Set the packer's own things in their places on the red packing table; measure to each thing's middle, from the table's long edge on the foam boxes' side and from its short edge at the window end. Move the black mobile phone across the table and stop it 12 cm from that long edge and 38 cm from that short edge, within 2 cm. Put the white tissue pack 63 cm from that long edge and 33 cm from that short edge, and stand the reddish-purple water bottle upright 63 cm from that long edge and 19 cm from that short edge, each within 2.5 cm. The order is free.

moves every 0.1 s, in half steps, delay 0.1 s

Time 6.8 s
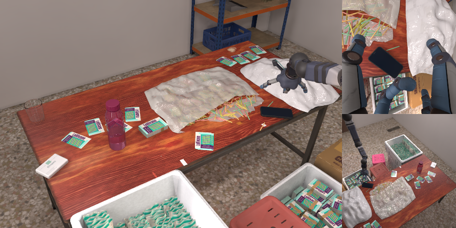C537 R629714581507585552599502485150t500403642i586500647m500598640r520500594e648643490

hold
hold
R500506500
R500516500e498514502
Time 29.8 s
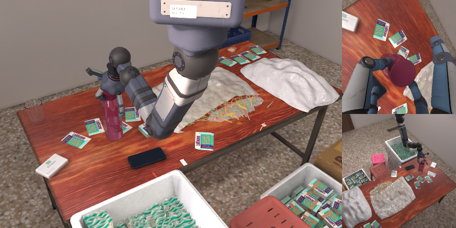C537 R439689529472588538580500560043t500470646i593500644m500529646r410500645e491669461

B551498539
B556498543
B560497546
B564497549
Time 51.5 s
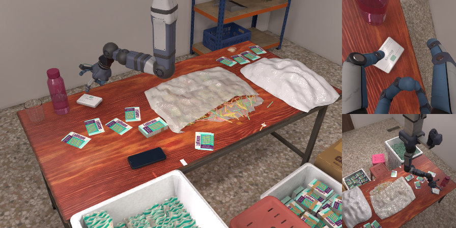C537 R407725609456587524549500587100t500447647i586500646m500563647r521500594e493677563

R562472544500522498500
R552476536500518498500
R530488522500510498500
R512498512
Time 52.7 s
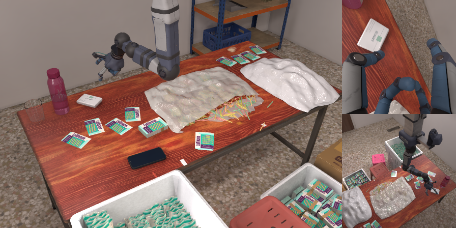C537 R421718619462587530563500578100t500447647i586500646m500563647r521500594e497677559

hold
hold
hold
hold
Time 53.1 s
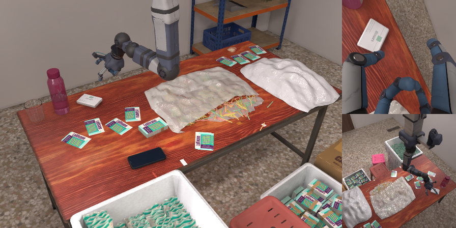C537 R421718619462587530563500578100t500447647i586500646m500563647r521500594e497677559

done
